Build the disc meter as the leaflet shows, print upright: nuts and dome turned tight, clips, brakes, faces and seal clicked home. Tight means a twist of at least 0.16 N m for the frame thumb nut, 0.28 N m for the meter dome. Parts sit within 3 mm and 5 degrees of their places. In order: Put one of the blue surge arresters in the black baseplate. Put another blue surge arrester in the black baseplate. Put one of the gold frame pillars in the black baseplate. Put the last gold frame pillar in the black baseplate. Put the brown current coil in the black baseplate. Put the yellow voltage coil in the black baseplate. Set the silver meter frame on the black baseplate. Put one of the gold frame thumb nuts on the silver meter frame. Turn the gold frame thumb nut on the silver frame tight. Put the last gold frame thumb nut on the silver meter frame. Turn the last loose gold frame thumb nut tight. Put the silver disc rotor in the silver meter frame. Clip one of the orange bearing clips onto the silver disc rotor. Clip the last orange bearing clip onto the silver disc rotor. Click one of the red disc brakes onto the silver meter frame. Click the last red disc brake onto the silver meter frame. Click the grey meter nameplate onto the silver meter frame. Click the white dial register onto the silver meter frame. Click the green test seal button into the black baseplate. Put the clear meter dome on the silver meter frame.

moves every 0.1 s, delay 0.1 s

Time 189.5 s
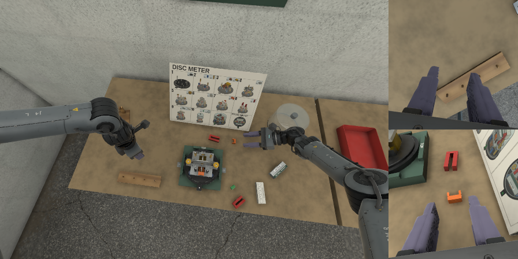C566 R559699324414550511513500599042e603607257 L440675302500600500560500420040e380571279 E507566

R482509503500497500500
R476513503500497500500
R476513503
R482510502
R489506502
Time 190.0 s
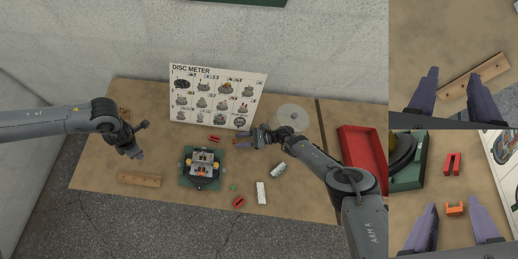C566 R549704326414550508509500600042e593613259 L440675302500600500560500420040e380571279 E507566

R495504501
hold
hold
hold
R499500500500499500471
hold
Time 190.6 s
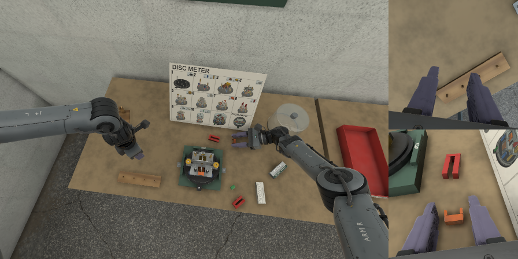C566 R547705326414550508509500600042e591614259 L440675302500600500560500420040e380571279 E507566

hold
hold
hold
hold
R500494501500502498500
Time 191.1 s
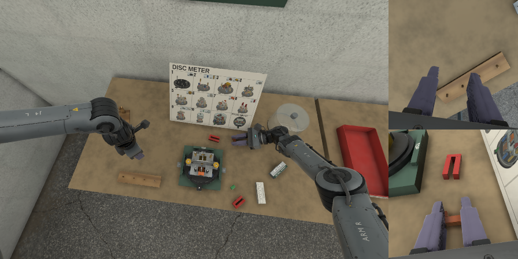C566 R547705326414550507509500600023e591614259 L440675302500600500560500420040e380571279 E507566

R499484501499505495500
R498478501498509491500
R494479499497514487500e535447503
R490482496495516485500e530456497
R489483495495516484500e521466496
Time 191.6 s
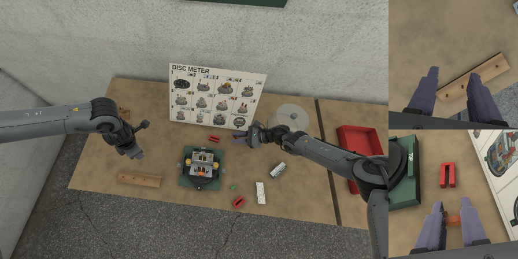C566 R545697326425563520526501596023e608591261 L440675302500600500560500420040e380571279 E507566

R486482495492520481500e514474496
R482479493486527476500e499473508
R480478490482531474500
R478479488479532474500
R477482486476533477500
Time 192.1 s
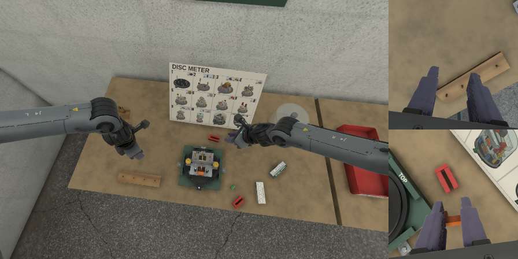C566 R537686323464589527564502577023e607578265 L440675302500600500560500420040e380571279 E507566

R474484485473533480500
R470486481470533484500e421497528
R465488478469534488500e418500521
R462495477469533492500e419503511
R460503478470530496500e420512501
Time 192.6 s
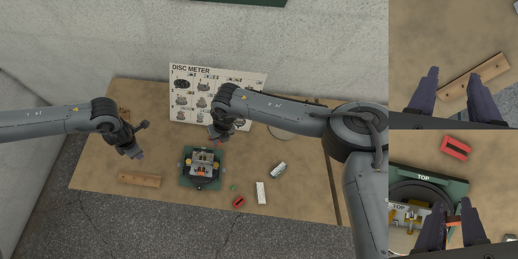C566 R521678312503598479598501518023e560575282 L440675302500600500560500420040e380571279 E507566

R466509484477523499500e434519495
R480514492487514501500e460522492
R493512497494507501500e481516494
R499506499
hold
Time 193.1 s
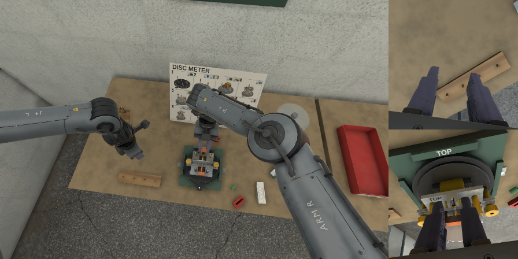C566 R509683306494587451599500487023e540583280 L440675302500600500560500420040e380571279 E507566

hold
hold
R500504501
R500508501
R500509500499499501500
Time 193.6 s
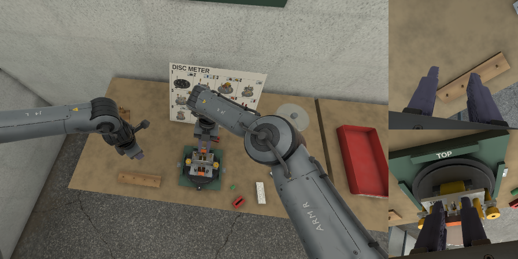C566 R509684307494587451599500487023e539584279 L440675302500600500560500420040e380571279 E507566

R500508500
R500508501501500500500
R500508502
R500510502503500500500
R500512502504500499500
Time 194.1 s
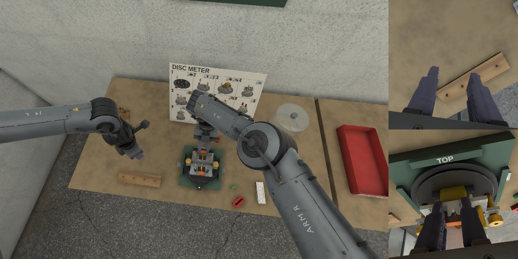C566 R509687306493586450599501487023e537587278 L440675302500600500560500420040e380571279 E507566

R500513502
hold
hold
hold
R500505502502500500500
R500499502501500500500
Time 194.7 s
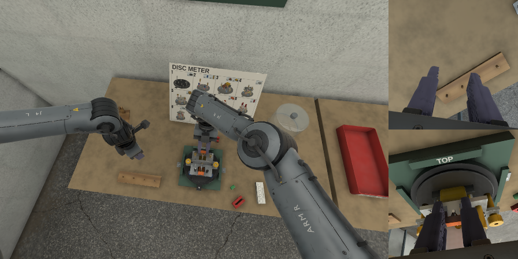C566 R509687306493586450599500487023e537587278 L440675302500600500560500420040e380571279 E507566

R500498502
R500498502500500500500
hold
hold
R500498502500500500510
hold
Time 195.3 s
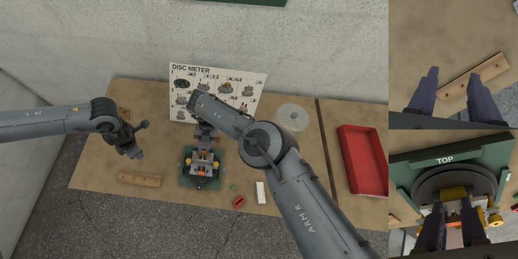C566 R509687306493586450599500487023e537586279 L440675302500600500560500420040e380571279 E507566

hold
hold
hold
hold
R500498499 L502501500500499500506
R500489500 L511503505499493501500
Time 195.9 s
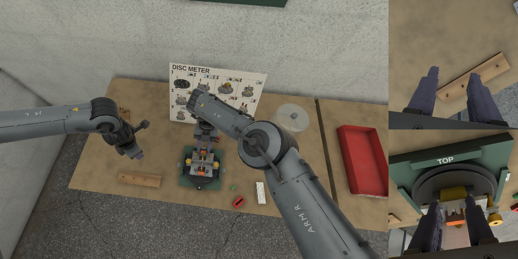C566 R509687307493587450599500487033e537586278 L440675302500600500560500420040e380571279 E507566

R501479500500499500513 L523505510498485502500e530504521
R506475498500496500500 L538507516495474504500e546508529
R512475494500490500500 L547509519493464505500e557514530
R525480484500479500500 L550510519491458505500e559512525
R536487475500469500500 L549510518490455504500e557510519
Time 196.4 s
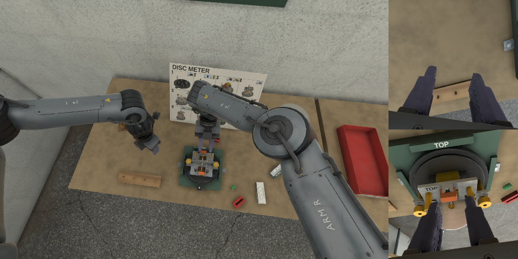C566 R511676305497587450600500495033e543577281 L455679308496600492586499449046e399575290 E507566

R539494469499462500500 L548510517490455502500e548516511
R538500466499459500500 L547510516490455500500
R532505466500457500500 L546512517489455498500
R528508466500457500500 L548514518490455496500
R523511466500457499500e495492499 L549515521491455495500
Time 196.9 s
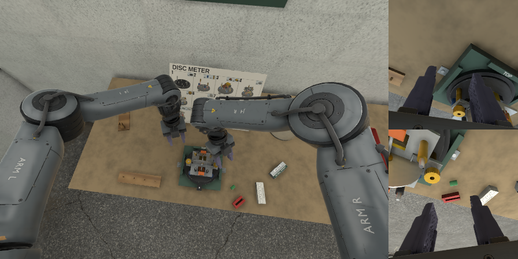C566 R533674287534587464573500569046e553560283 L485685319513595471591500541046e428589295 E507566

R518514466500457499500e495503500 L549516522493456493500
R513517465500457500500e490508500 L549516523495459493500
R509519465499457500500e487518500 L545516522496465493500
R505521465500457500500e480527498 L535512518498476494500
R500523464500458500500e478535497 L522507513500485497500
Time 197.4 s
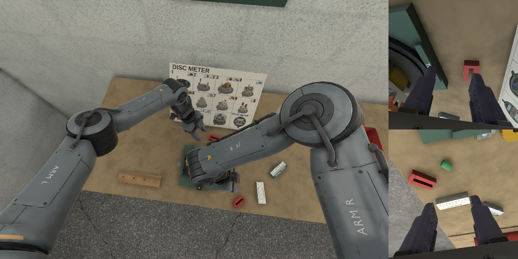C566 R541683268550586501497500600046e546567282 L512694330544587480540501592046e440601291 E507566

R497523465500463500500e473540493 L510503508501493499500
R497522467501469500500e473540491 L503501503
R499517474500478500500e482533491
R501511483500486500500e494526493
R502505493500493500500
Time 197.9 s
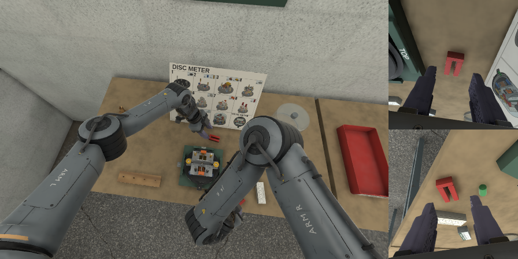C566 R540694251541587529442501582046e536586278 L516695332547587484531500595046e442602290 E507566

hold
R500500500 L499500501500499500500
hold
hold
L506509498
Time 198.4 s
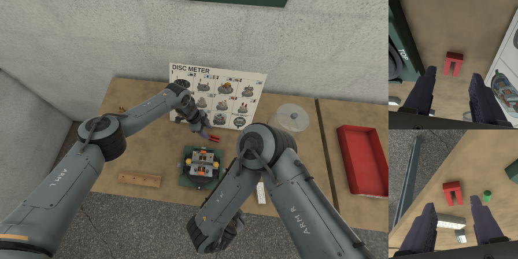C566 R541695250540587530439500579046e536587278 L516695333548587485530500595046e441603290 E507566

L511518496500501500500
L514522495
L513522496
L510518497
L507512498
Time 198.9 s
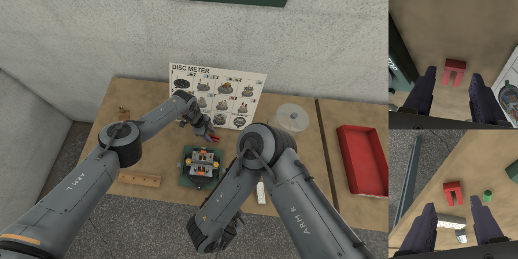C566 R541695250540587530439501579046e536587278 L521704331548586484531500595046e454606286 E507566

hold
L501501500
hold
hold
L500501500500500500472
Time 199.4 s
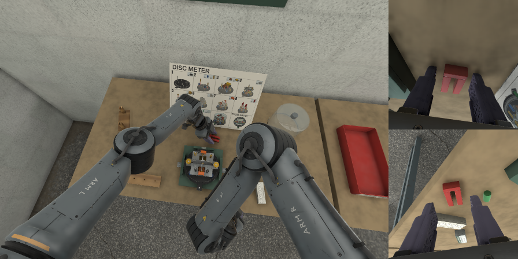C566 R541695250540587530439501579046e536587278 L523707330548587485531500595046e461606283 E507566

hold
hold
hold
hold
hold
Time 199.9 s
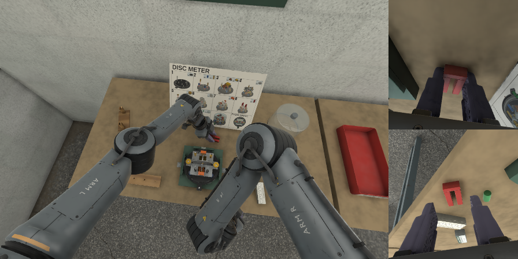C566 R541695250540587530439500579046e536587278 L523707331548587485531500595027e461606283 E507566

L500499499500501500500
L499489498501505503500
L498477497502512506500
L493469495506525511500
L487467490510536516500
L484470487514540517500
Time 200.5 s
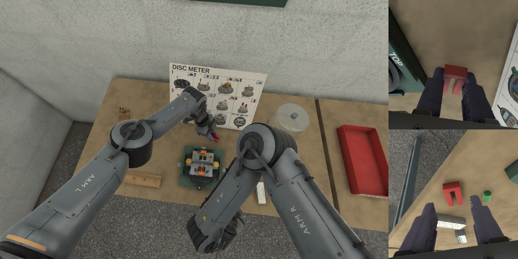C566 R541695250540587530439500579046e536587278 L521699329535592481550499587027e461600287 E507566

L483474487516541515500
L482476488518541512500
L484478490520541509500e478466514
L486480490521541505500e474466512
L489481488521541502500
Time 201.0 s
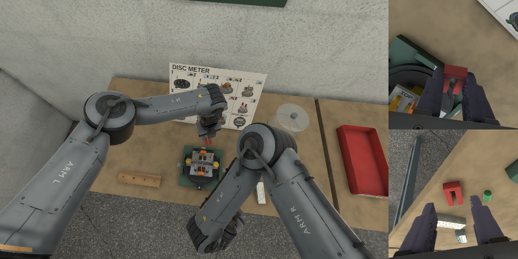C566 R541695250540587530439500579046e536587278 L512683322499600506599500517027e450578296 E507566

L490481487521540498500
L491481486520540495500
L492482484519541491500
L493483482517541488500e442481498
L492484481515539486500
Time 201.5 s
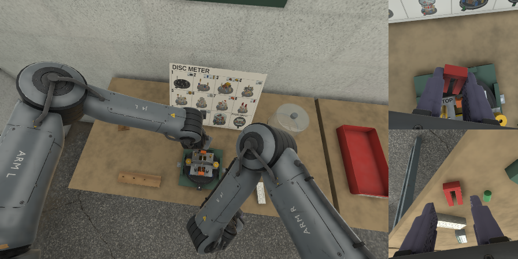C566 R541695250540587530439500579046e536587278 L506673315526589536582499442027e424565298 E507566

L493484480512537485500
L492484477510537483500
Re500501500 L491484474508538480500e436517474
L489488472506537479500e440532469
L487496472503535481500e454538470
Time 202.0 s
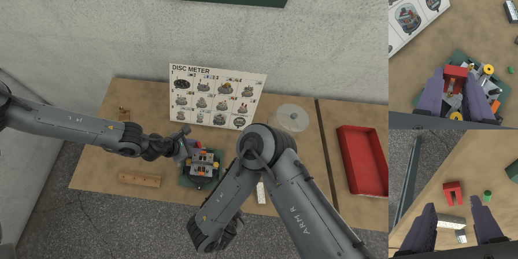C566 R541695250540587530439500579046e536587278 L501664302573567517523499403027e390570286 E507566

L490505479501528485500e475535479
L495513489500518490500e494528491
L499512496499509494500e502518498
L500506499e502507500
L500501500500501500500e501502500
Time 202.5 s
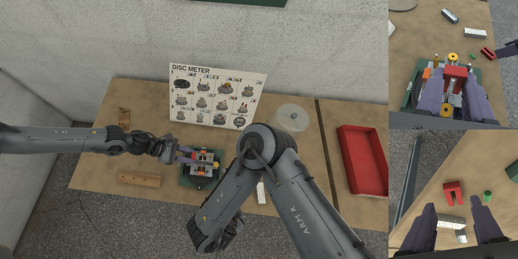C566 R541695250540587530439501579046e536587278 L498667295586550489487500401027e384581281 E507566

hold
hold
R501501501 L500501500
R504509503e513511500 L501504500500499500500
R508518506501501501500e527521500 L503508500
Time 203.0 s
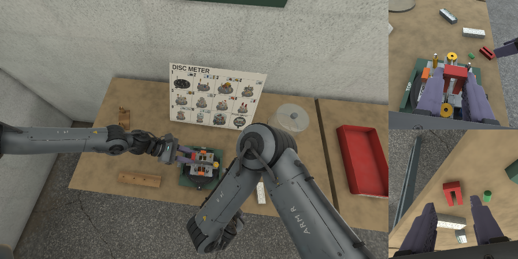C566 R541695250540587530439501579046e536587278 L498668295586550488486500401027e384582281 E507566

R511521507e530523498 L503513499499499500500
R511521507e527519497 L501517500
R508517506e520514497 L500517500
R506512504e513509498 L500514500501500500500e503512499
R503506502e506504499 L499510500502500502500e500508498
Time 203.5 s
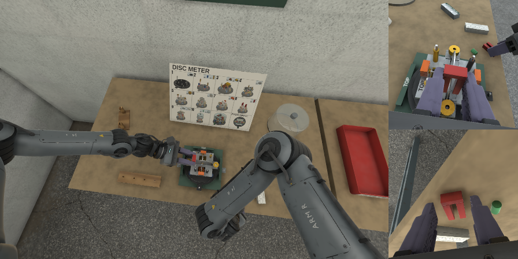C566 R546706254540587530440499580046e551598277 L499676294586550489487499401027e387588281 E507566

Re502501499 L499506501503500505500e500502499
L500504501503500505500
L501503499502500503500
L501502499
L500501500
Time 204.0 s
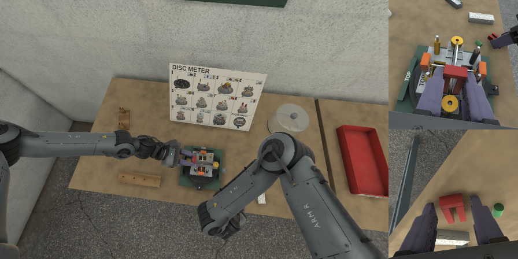C566 R547707254540587530440500580046e551599277 L499679294582556491487503401027e388589281 E507566

L501501499
L502501497
L502501497499500498500
L500501499497500496500
L500500499497500495500
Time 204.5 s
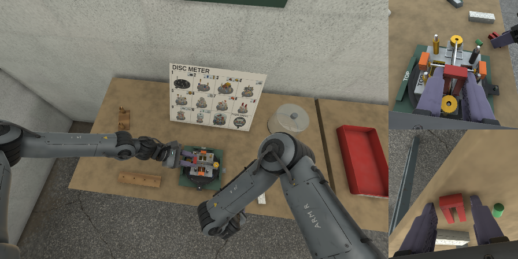C566 R547707254540587530440500580046e552599277 L499680294583555491488503401027e388590281 E507566

L500501500497500496500
L499502500
L499503500
L499506500500500501500
L499510500500500503500
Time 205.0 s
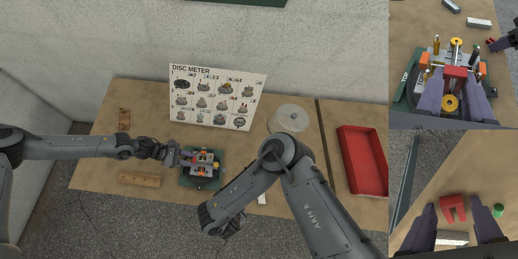C566 R547707254540587530440500580046e552599277 L499680294586550489488500401027e388592280 E507566

L499515500500500504500
L499518500501500505500
L499519500
R500501500
hold
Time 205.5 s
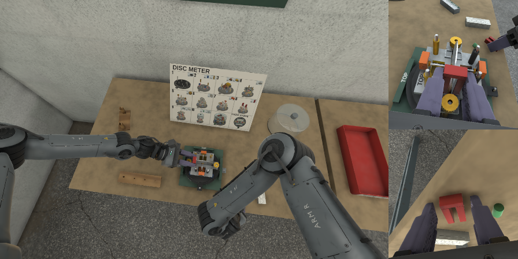C566 R547707254540587530440500580046e552599276 L499681294586550488486500401027e388592280 E507566

hold
L499513500500498504500
L499508500500498503500
L500503500500499502500
L500499500499499501500
L500498500
hold
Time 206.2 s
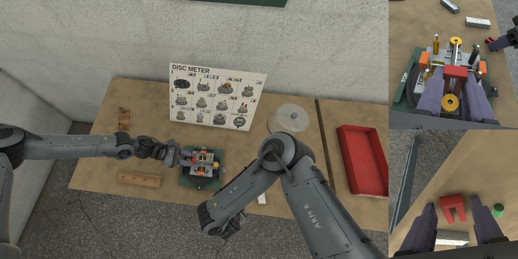C566 R546707254540587530440500580046e552598277 L499680294586550488486500401027e388592280 E507566

L500498501500499500500
hold
hold
R500501500500500500472 L500499501499499500510
L500499501499499500506
hold
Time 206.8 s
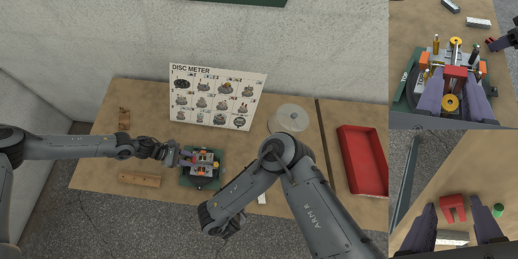C566 R547707254540587530440500580046e552598277 L499680294586550489487500401027e388592280 E507566

hold
hold
hold
R499499501 L499499499500500500500
R498490502498501503500 L499489499
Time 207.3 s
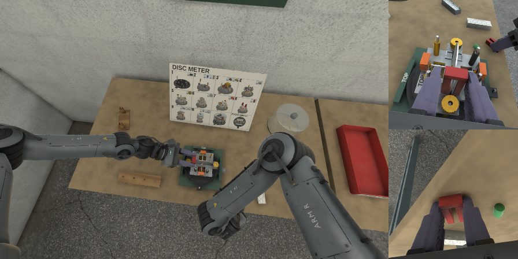C566 R547707254540587530440500580027e551598277 L499680295586550489488500401033e387592280 E507566

R496479504495504507500 L499479500500500501507
R492470512490510515500 L499474502500499502500
R484466520485515524500 L495476502500497504500
R478465524484516530500e593442486 L482484505501493510500
R475465525485517534500e590457470 L466492507501488517500e479474488
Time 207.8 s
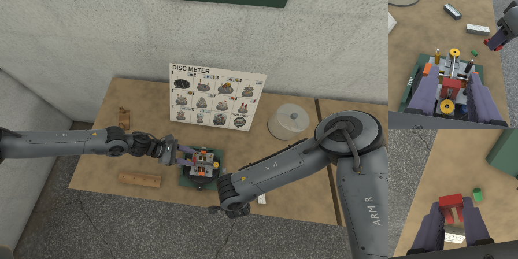C566 R540691261511599505458500591027e585574277 L495668296582557495493500400040e380582277 E507566

R471465526486518537500e586477456 L452500508499482524500e479472487
R471463529488520541500 L442506509496477531500e487471492
R471462534492520543500 L437511509493475534500e500473502
R471462539495521543500e547522450 L435513508490474535500e512476512
R473467541497519539500 L436513507488475533500e521482520
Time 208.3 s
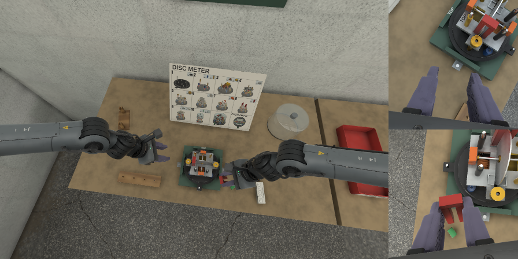C566 R524671278439579497494500600027e621572252 L463671300536592512536499407040e376568276 E507566

R477477540500516533500 L441512506487477528500e520493518
R483491532502512524500 L452509505488482521500e514501512
R491506517501507514500 L466506502491489514500e508503507
R496510506500503507500 L481503500495494508500e505501504
R499506502 L492502500e503499502
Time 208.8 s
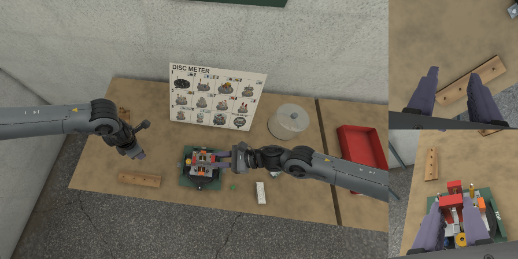C566 R517667292415551510512500599027e624583246 L441675302502600501560500420040e381566280 E507566

hold
hold
hold
hold
R498504500
R498508500501500501500
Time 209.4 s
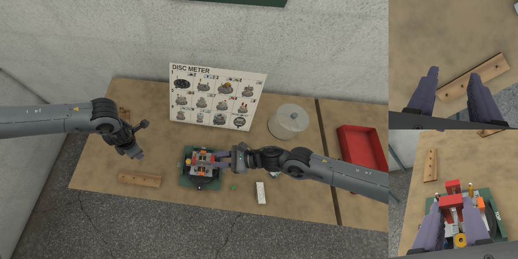C566 R516669292414550511512500599027e623585247 L440675302500600500561500421040e382566281 E507566

R499514500
R500518500500500500500
R500517500
R500513501500500499500
R501510500498500497500
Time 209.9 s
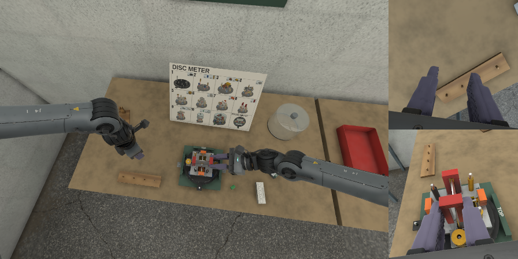C566 R516676292414550511512500599027e621590248 L440675302500600500561500421040e382566281 E507566

R501506500497500495500
R500504500498500496500
R499503500498500497500
R499503500
hold
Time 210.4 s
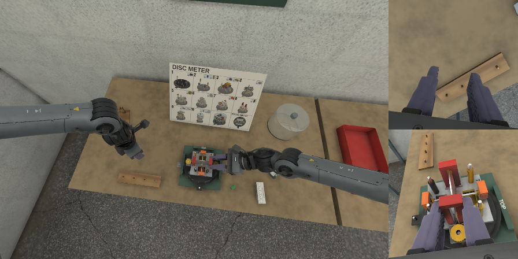C566 R516679292417556508512503599027e619589250 L440675302500600500561500421040e382566281 E507566

R499501502
R498500503
R498501502501500502500 L500500500
R500500500503500504500
R500500500504500505500
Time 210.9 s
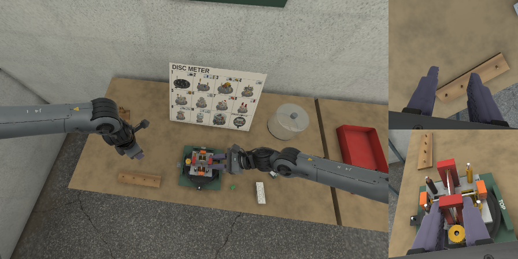C566 R515680293417555509512503599027e618590251 L440675302500600500561500421040e382566281 E507566

R500500500503500505500
R500501500
R500502499
R500506499500500499500
R500510499500500497500
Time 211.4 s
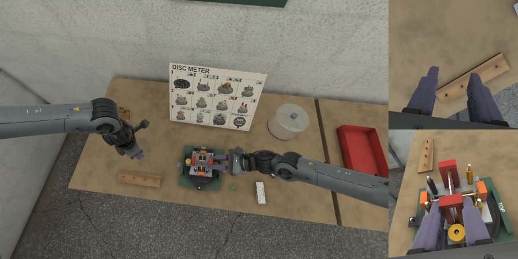C566 R516680292414550511512500599027e619593249 L440675302500600500561500421040e382566281 E507566

R501514499499500496500
R501518499499501495500
hold
hold
hold
hold
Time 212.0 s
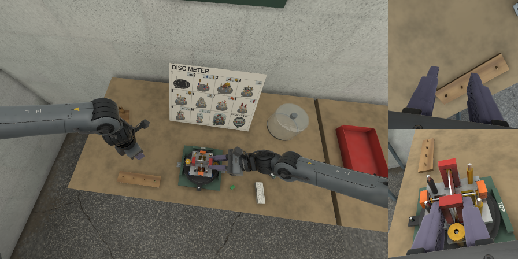C566 R516680292414550510512500599027e619593249 L440676302500600500561500421040e382566281 E507566

R500512499500501496500
R500507499500501498500
R500503499500501499500
R500499499500501500500
R500498499
hold
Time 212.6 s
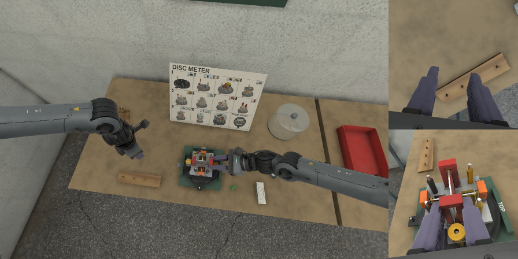C566 R516680292414550511512500599027e619592248 L440675302500600500561500421040e382566281 E507566

hold
R499498500500500500510
R499498500500499500506
hold
R500498500
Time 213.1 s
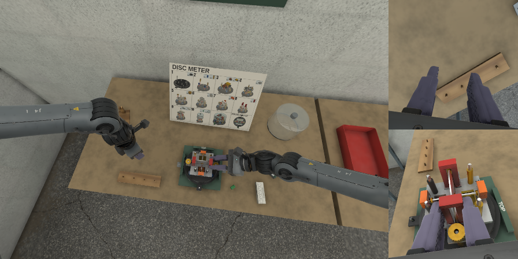C566 R515680292414550510512500599037e619592249 L440675302500600500561500421040e382566281 E507566

R502499500
R501489500
R501477500500501500517
R504474501500504499500
R510477501499508497500
